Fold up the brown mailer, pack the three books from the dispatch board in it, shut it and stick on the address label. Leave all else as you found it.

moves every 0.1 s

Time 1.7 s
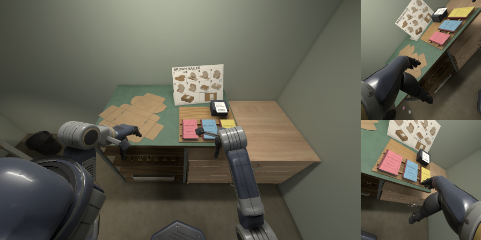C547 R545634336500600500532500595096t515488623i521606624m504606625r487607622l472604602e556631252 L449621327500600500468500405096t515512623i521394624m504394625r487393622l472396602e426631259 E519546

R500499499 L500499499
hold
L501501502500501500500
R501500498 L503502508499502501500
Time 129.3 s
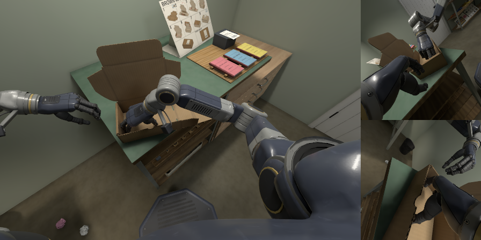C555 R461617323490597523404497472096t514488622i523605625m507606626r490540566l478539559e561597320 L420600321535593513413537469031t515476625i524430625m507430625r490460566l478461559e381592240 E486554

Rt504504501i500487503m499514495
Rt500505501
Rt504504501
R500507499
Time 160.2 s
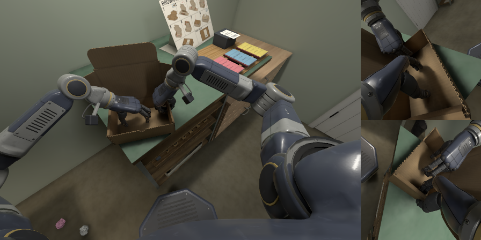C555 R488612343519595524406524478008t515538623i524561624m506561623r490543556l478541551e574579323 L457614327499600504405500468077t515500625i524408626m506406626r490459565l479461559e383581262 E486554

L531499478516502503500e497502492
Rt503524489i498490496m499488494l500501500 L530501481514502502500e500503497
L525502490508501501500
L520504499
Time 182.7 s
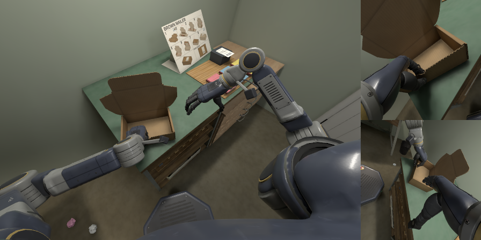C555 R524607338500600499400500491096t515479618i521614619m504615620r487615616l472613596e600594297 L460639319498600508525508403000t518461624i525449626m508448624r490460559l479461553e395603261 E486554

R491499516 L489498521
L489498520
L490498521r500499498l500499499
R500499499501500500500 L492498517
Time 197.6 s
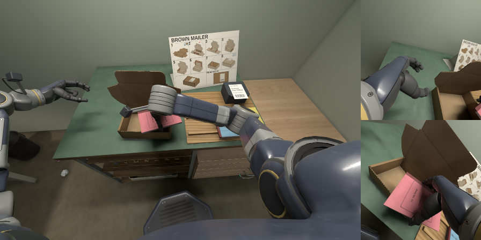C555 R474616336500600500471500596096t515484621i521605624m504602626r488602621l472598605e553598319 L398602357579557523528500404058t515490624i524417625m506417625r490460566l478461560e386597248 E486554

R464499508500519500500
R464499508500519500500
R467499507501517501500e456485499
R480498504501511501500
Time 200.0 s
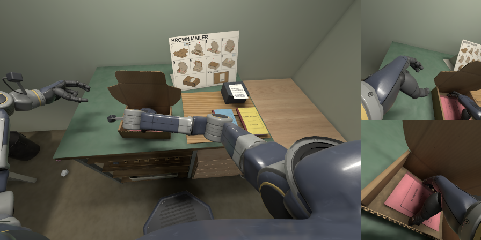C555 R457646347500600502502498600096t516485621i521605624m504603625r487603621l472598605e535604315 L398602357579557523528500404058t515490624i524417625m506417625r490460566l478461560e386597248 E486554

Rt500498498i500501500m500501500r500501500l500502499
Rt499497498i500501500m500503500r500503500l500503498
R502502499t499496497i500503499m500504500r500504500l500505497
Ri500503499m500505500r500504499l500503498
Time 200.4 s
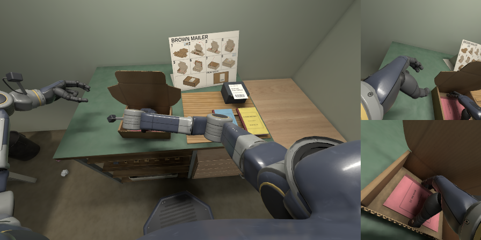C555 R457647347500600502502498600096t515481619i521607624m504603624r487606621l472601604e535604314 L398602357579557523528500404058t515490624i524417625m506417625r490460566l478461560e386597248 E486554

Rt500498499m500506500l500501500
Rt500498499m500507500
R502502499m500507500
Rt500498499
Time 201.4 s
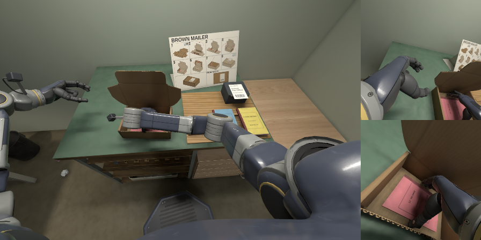C555 R457644347500600501502499600096t515479618i521610623m504609625r487608621l472602604e535603314 L398603357579557523528500404058t515490624i524417625m506417625r490460566l478461560e386597248 E486554

R501452499t501497498e494480513
R501447499t499498499m500502499e492478512
R501459498t498498499e493482509
R501480498t499500500i500501498m500503497r500504498l500508495
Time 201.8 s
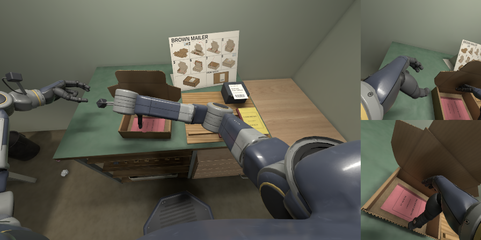C555 R457626347500600500502500600096t515477617i521610623m504610624r487608621l472602604e533595319 L398602357579557523528500404058t515490624i524417625m506417625r490460566l478461560e386597248 E486554

Rt500501501m500502498
R501500500
Rt500501501i500503498
Rt500502501
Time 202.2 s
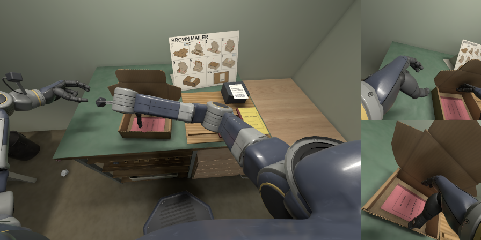C555 R457625346500600500502500600096t515478618i521607624m504612623r487612619l472610599e533595320 L398602357579557523528500404058t515490624i524417625m506417625r490460566l478461560e386597248 E486554

Rt500503502
R502500500m500500499
Rt500502502i500507497
Rt500501501m500501500
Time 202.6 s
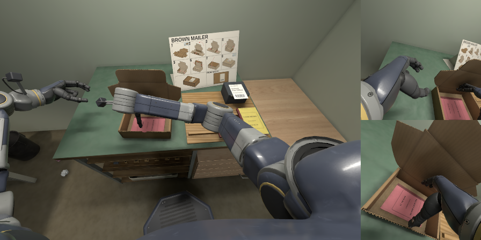C555 R457625347500600500502500600096t515481620i521610623m504611622r487612619l472610599e533595320 L398602357579557523528500404058t515490624i524417625m506417625r490460566l478461560e386597248 E486554

hold
hold
R509489490500496500500t500499499i500501499m500502499r500502499l500501499
R518480482500491500500t500497497i500505496m500505497r500503498l500503498
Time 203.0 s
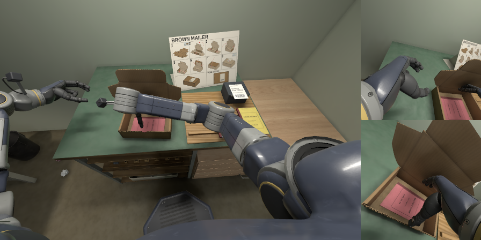C555 R460622344500600500498500600096t515482620i521611622m504613622r487613618l472609599e535595320 L398603357579557523528500404058t515490624i524417625m506417625r490460566l478461560e386597247 E486554

R528484482500486500500m500503498r500503498
R535492485500483500500
R538495486500481500500e547509496
R538495487499481499500e548507494
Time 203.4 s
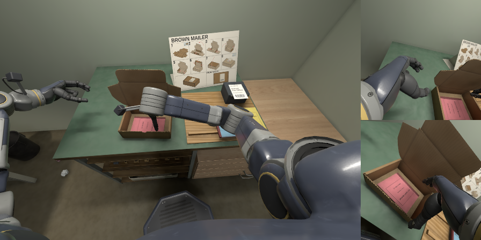C555 R472618338500600501476499597096t515479618i521614621m504615620r487616616l472612597e551598319 L398602357579557523528500404058t515490624i524417625m506417625r490460566l478461560e386597248 E486554

R538496487499481499500e547508489
R538496488500481500500e547509484
R538497491500481500500e548508479
R539499495499481500500e548507474
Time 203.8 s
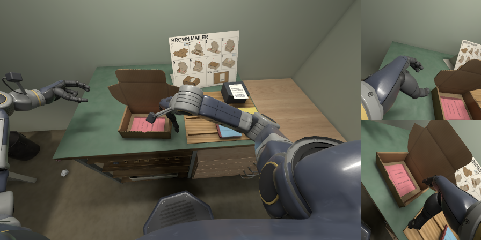C555 R488617334500600501449499586096t515479618i521614621m504615620r487616616l472612597e572602313 L398602357579557523528500404058t515490624i524417625m506417625r490460566l478461560e386597248 E486554

R541501500499481500500e547506469
R542502504500481500500
R543502506500481500500
R543503507500481500500
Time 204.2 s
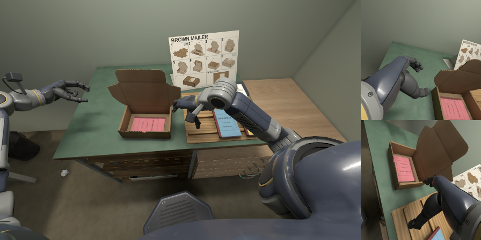C555 R508618335500600500424500565096t515479618i521614621m504615620r487616616l472612597e591605297 L398602357579557523528500404058t515490624i524417625m506417625r490460566l478461560e385597248 E486554

R543503508500481499500
R543504508500481499500
R543504508500481500500
R542503508500481500500
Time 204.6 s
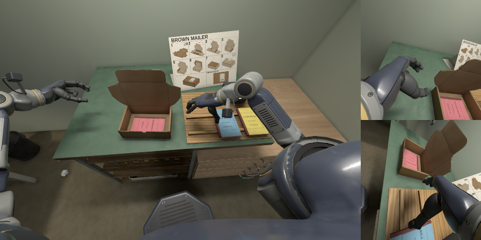C555 R527619339499600500409499541096t515479618i521614621m504615620r487616616l472612597e601604285 L398602357579557523528500404058t515490624i524417625m506417625r490460566l478461560e385597248 E486554

R542503508500481499500e513490491
R542503508500481499500e512488495
R543504508500481500500e509488499
R542504508500480500500
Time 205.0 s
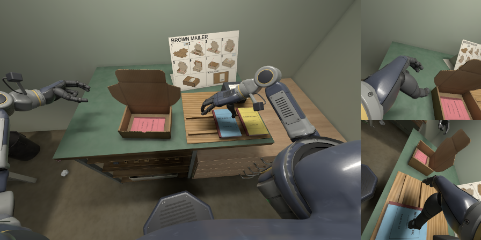C555 R546621343499600500401499513096t515479618i521614621m504615620r487616616l472612597e606600281 L398602357579557523528500404058t515490624i524417625m506417625r490460566l478461560e385597248 E486554

R542503508500480499500
R539503507500482499500
R524502504500489500500
hold
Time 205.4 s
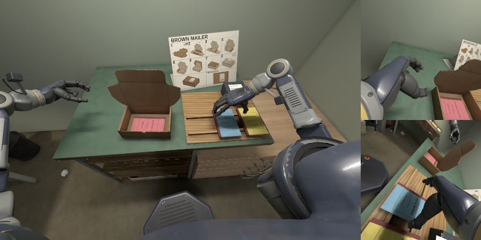C555 R558622346499600500400499492096t515479618i521614620m504615620r487616616l472612597e607596283 L398602357579557523528500404058t515490624i524417625m506417625r490460566l478461560e385597248 E486554

hold
hold
hold
hold
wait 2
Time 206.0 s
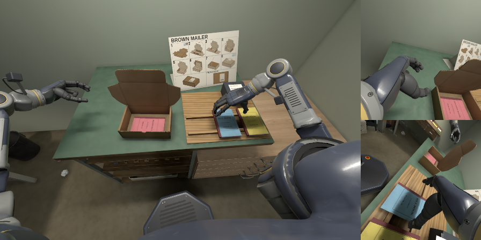C555 R558622346500600500400500492096t515479618i521614620m504615620r487616616l472612597e607596284 L398602357579557523528500404058t515490624i524417625m506417625r490460566l478461560e385597248 E486554

R500519498
R500537498e495514491
R500539498
R501533498
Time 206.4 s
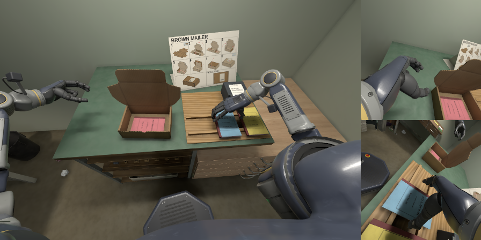C555 R558635345500600500400500492096t515479618i521614620m504615620r487616616l472612597e606601281 L398602357579557523528500404058t515490624i524417625m506417625r490460566l478461560e385597248 E486554

R500526498
R500519499
R500510499
hold
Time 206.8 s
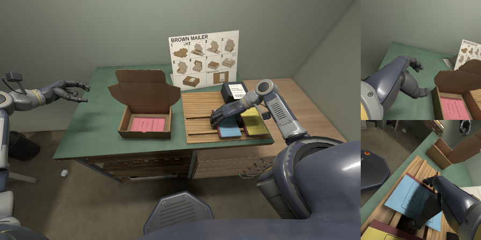C555 R558643345500600500400500492096t515479618i521614620m504615620r487616616l472612597e603604279 L398602357579557523528500404058t515490624i524417625m506417625r490460566l478461560e385597248 E486554

hold
hold
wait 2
R501499500
hold
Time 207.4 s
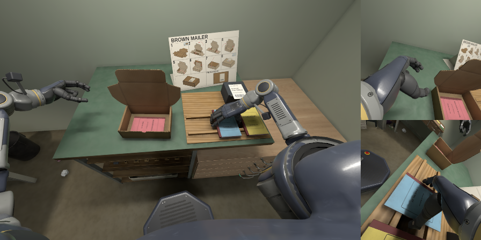C555 R558643345500600500400500492096t515479618i521614620m504615620r487616616l472612597e604604279 L398602357579557523528500404058t515490624i524417625m506417625r490460566l478461560e385597248 E486554

R500499499
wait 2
Rt500503502i500492503m500495502r500496503l500491506
Rt500504503i500487505m500495503r500495503l500490507
Rm500495503r500495503
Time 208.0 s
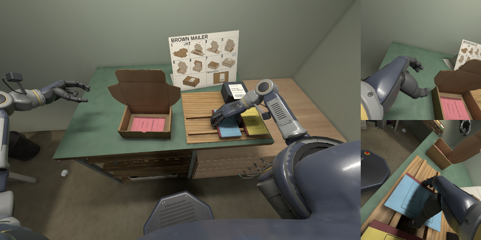C555 R558643345500600500400500492096t515480619i520606624m504612622r487613619l472604603e604604279 L398602357579557523528500404058t515490624i524417625m506417625r490460566l478461560e385597248 E486554

Rt501498499i501500500m500496503r500494503l500496502
Rm500495502r500495502l500496502
Rm500495501r500495501l500498501
Rm500495501r500496500l500502499
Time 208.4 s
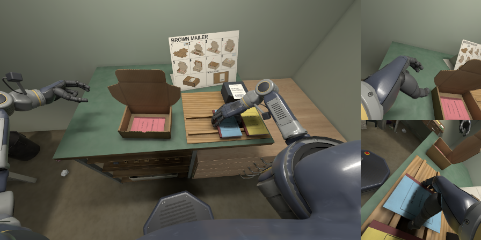C555 R558643345500600500400500492096t515478618i521604625m504606625r487606621l472599605e604604279 L398602357579557523528500404058t515490624i524417625m506417625r490460566l478461560e385597248 E486554

Rm500495501r500494500
Rm500494500r500494500
Rr500494500
Rm500496500r500494500
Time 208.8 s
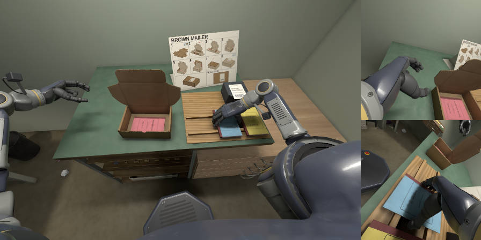C555 R558643345500600500400500492096t516478618i521604625m504600625r487599621l472601604e604604279 L398602357579557523528500404058t515490624i524417625m506417625r490460566l478461560e385597248 E486554

Rt500503501i500499500m500499500r500499500l500499501
Rt499511504i500495502m500498501r500498501l500496502
Rt499519506i500491502m500496500r500497501
Rt499524506i500489503m500493500r500495501
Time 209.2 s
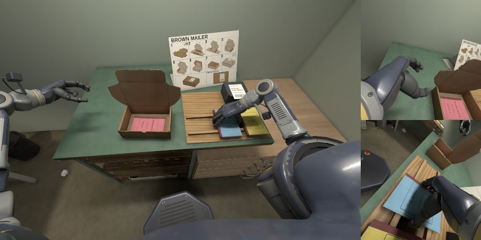C555 R558643345500600500400500492096t516481619i521603625m504600626r487600621l472597606e604604279 L398602357579557523528500404058t515490624i524417625m506417625r490460566l478461560e385597248 E486554

Rt499521505i500488503m500491500
R499500499500500500500
Rt498519503i499486503
Rr501494501
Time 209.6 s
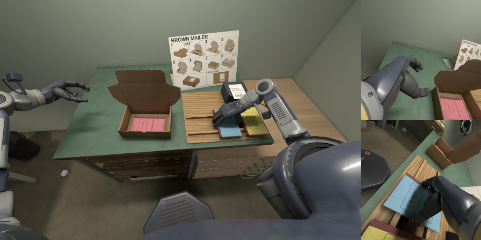C555 R559643345501600500400501492096t516482620i521603625m504600625r487600621l472596607e604604279 L398602357579557523528500404058t515490624i524417625m506417625r490460566l478461560e385597248 E486554

R500500499
R500495499t497517503i500486503r501493501
R500487499
R499469499e507487506
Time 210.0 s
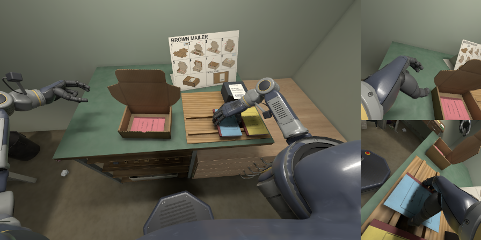C555 R559640345500600500400500492096t517483621i521603625m504601625r487601621l472596607e604603279 L398602357579557523528500404058t515490624i524417625m506417625r490460566l478461560e385597248 E486554

R498453498500501501500t496516503m501489500e510481509
R492454497500504500500e508484509
R483465496500508500500e503491506
R472478494500512500500t495516503e499500502
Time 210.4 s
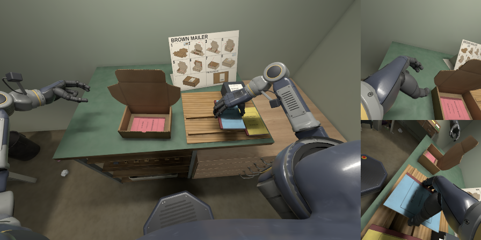C555 R555623345500600500400500498096t517483621i521603625m504601625r487601621l472596607e607597282 L398602357579557523528500404058t515490624i524417625m506417625r490460566l478461560e385597248 E486554

R463488492500516500500e495507500
R459495491500518500500e493510500
R458496491500519501500e493509502
R458496491500519501500
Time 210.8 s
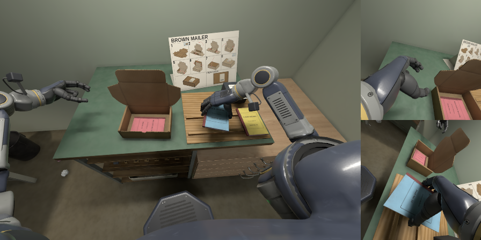C555 R540620342501600500402501520096t516483620i521603625m504601625r488601621l472596607e605601283 L398603357579557523528500404058t515490624i524417625m506417625r490460566l478461560e385597248 E486554

R458496491500520500500
R457496490501520500500
R457496490501519501500t496515502i500487503
R458496491500519501500
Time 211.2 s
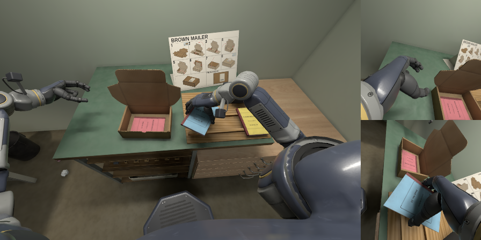C555 R521618338501600500412500548096t515483620i521603625m504601625r488601621l472596607e599603289 L398602357579557523528500404058t515490624i524417625m506417625r490460566l478461560e385597248 E486554

R458496491500519501500
R458496491500519500500
R458496491500520500500e464494539
R459497494500520500500e458492538
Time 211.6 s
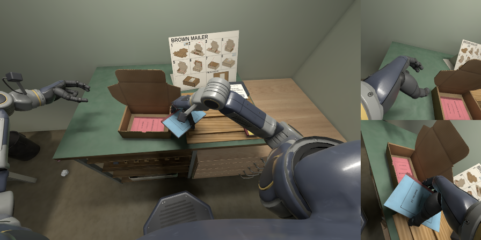C555 R500617334501600500433501574096t515483620i521603625m504601625r488601621l472596607e586602304 L398602357579557523528500404058t515490624i524417625m506417625r490460566l478461560e385597248 E486554

R460497496500519501500e453493533
R461498500500519501500t496513503i500485504r500492502e450492529
R462498504501519500500
R463499506501519500500
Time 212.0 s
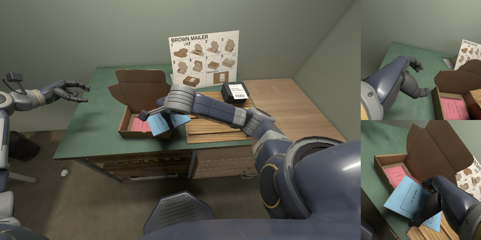C555 R483616334501600500457500590096t515482620i521603625m504600625r487600622l472596607e565598317 L398603357579557523528500404058t515490624i524417625m506417625r490460566l478461560e386597248 E486554

R463499507500519501500t497515503i500487503m500491501r501495501
R464499507500519501500
R464499508501519500500e451487506
R464499508501519500500e451485503
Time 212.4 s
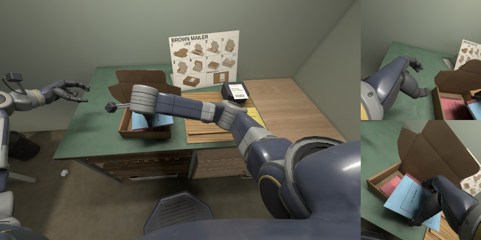C555 R468616337500600500481500598096t515482620i522603625m504601626r488601622l472596607e542594321 L398602357579557523528500404058t515490624i524417625m506417625r490460566l478461560e386597248 E486554

R467498507500518500500m500489500e455486499
R481498504500511500500
R495499501
Rt498513502i499485503r500494501
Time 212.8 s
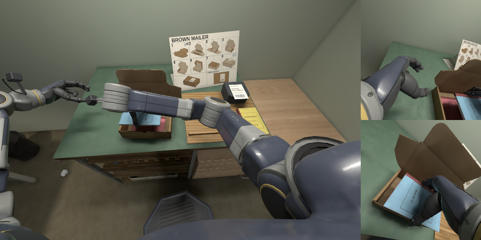C555 R457616340501600500502500600096t515483620i522603625m504600626r488601622l472596607e530590321 L398603357579557523528500404058t515490624i524417625m506417625r490460566l478461560e386597248 E486554

hold
hold
hold
R502517510
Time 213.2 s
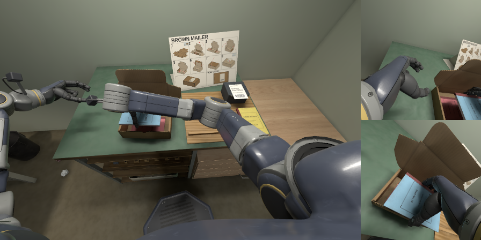C555 R457616340501600500502500600096t516483620i521602625m504600626r488601622l472596607e530590321 L398603357579557523528500404058t515490624i524417625m506417625r490460566l478461560e386597248 E486554

R503534520500499501500
R504541516
R503540508e509514494
R502538502
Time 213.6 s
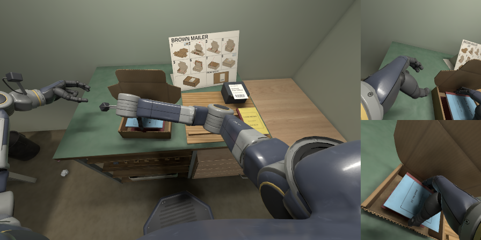C555 R457633346500600499501501600096t516483620i521602625m504600626r488601622l472596607e535597318 L398603356579557523528500404058t515490624i524417625m506417625r490460566l478461560e386597247 E486554

R501534500501500500500
R501525500
R501515500
R501506500
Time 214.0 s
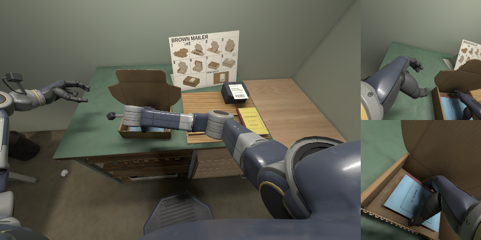C555 R457644347500600500501500600096t516483620i521602625m504600626r488601622l472596607e536602316 L398603356579557523528500404058t515490624i524417625m506417625r490460566l478461560e386597248 E486554

R502501499
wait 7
Rt499507502i500493502m500494501r500497501l500501500
Rt501500500i500499500m500499500r500500501l500501500
Rt500499499i500501500m500501500r500502500
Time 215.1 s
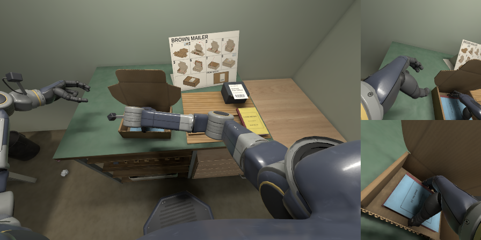C555 R458645347500600500501500600096t516482620i521603625m504601626r487601622l472597606e536602316 L398603357579557523528500404058t515490624i524417625m506417625r490460566l478461560e386597248 E486554

Rt499498498i500502499m500503500r500503500l500502499
Rt499497498i500503499m500504500r500504500l500504498
hold
Ri500504498r500502500
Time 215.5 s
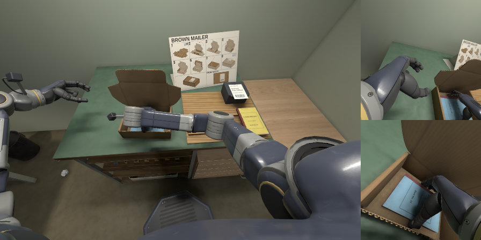C555 R457645347500600500501500600096t516479618i521605625m504605626r487606622l473598606e536602316 L398603357579557523528500404058t515490624i524417625m506417625r490460566l478461560e386597248 E486554

Rt500500499i500503499m500501500
R502500500t500500499
Rt500501500
Rt502501502i500505497m500506497r500506497l499506497
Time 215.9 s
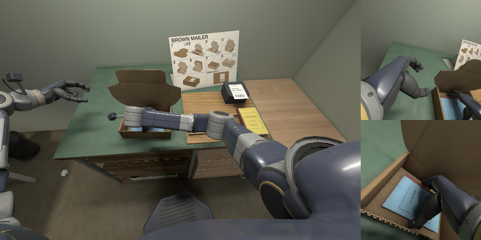C555 R458645347500600500501500600096t516479617i521607624m504606626r487606622l473599605e536602316 L398602357579557523528500404058t515490624i524417625m506417625r490460566l478461560e386597248 E486554

Rt502503503l499511493
Rt501503502
R501499500t498503501i500504498m500504498r500501499l500506496
R501489500t498501500m500503498
